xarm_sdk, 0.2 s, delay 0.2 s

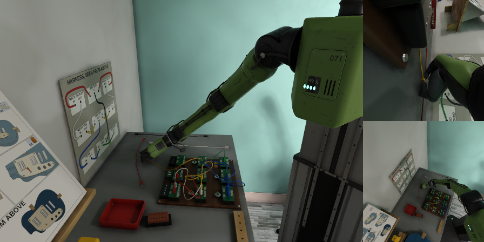R 314 -666 803, 46 -64 -61, 86 51 11, 2, tips 16 33 106, 18 57 108, 7 44 74, -10 40 66. Base. Camera 689 270 1412, -50 -78 -38, -84 55 -2
arm.set_servo_cartesian([313.9, -665.7, 802.5, 170.1, 51.4, 112.8])
arm.set_gripper_position(20)
arm.move_thumb(15.6, 33.3, 106.2)
arm.move_index(18.4, 57.4, 108.0)
arm.move_middle(6.5, 43.6, 73.7)
arm.move_ring(-9.9, 40.0, 66.3)
base.move(0.0, 0.0, 0.0)

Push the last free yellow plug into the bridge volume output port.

arm.set_servo_cartesian([313.4, -665.6, 800.9, 169.9, 51.3, 112.5])
arm.set_gripper_position(0)
arm.move_thumb(18.1, 35.3, 105.3)
arm.move_index(19.5, 54.0, 106.4)
arm.move_middle(6.5, 43.6, 73.4)
arm.move_ring(-9.9, 40.7, 65.7)
